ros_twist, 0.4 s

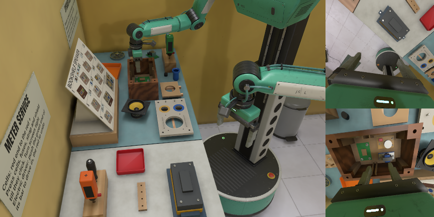R 433 -477 148, 1 -1 -100, 45 89 0, 50. L 550 291 333, 0 0 -100, 0 -100 0, 110. Base. Camera 1096 652 963, -45 -61 -65, -80 60 -1

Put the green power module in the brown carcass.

right_twist: {linear: {x: -0.184, y: -0.170, z: 0.025}, angular: {x: 0.01, y: 0.00, z: 0.30}}
right_gripper: {position: 0.050}
left_twist: {linear: {x: -0.001, y: -0.001, z: 0.001}, angular: {x: 0.00, y: 0.00, z: 0.00}}
left_gripper: {position: 0.110}
cmd_vel: {linear: {x: 0.000, y: 0.000}, angular: {z: 0.000}}
